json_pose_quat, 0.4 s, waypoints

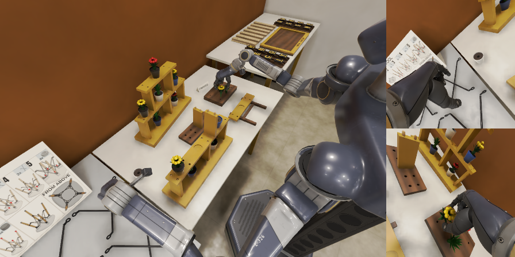R 599 -377 124, 3 2 -100, 87 50 3, 29, tips 15 16 124, 15 76 125, 6 44 67, -10 41 59, -21 41 54. L 581 439 158, 0 0 -100, -99 14 0, 49, tips 15 -3 125, 15 -90 126, 6 -44 74, -10 -40 66, -21 -39 60. Base. Camera 202 530 846, 37 -55 -74, -84 -54 -2
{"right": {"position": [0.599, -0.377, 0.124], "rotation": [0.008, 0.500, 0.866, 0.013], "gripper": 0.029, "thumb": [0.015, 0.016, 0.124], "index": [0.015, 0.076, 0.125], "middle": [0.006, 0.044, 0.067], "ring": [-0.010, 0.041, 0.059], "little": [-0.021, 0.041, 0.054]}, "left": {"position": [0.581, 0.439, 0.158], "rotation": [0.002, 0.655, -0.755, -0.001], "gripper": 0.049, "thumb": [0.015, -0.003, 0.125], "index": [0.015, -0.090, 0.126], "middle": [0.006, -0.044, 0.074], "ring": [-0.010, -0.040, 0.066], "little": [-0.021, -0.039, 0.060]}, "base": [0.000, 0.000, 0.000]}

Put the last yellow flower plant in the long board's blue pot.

{"right": {"position": [0.550, -0.261, 0.196], "rotation": [0.005, 0.500, 0.866, 0.013], "gripper": 0.014, "thumb": [0.015, 0.022, 0.123], "index": [0.016, 0.071, 0.125], "middle": [0.006, 0.044, 0.066], "ring": [-0.010, 0.040, 0.060]}, "left": {"position": [0.661, 0.317, 0.089], "rotation": [0.000, 0.615, -0.788, -0.001], "gripper": 0.050, "thumb": [0.015, -0.002, 0.125], "index": [0.015, -0.091, 0.126], "little": [-0.021, -0.040, 0.060]}}
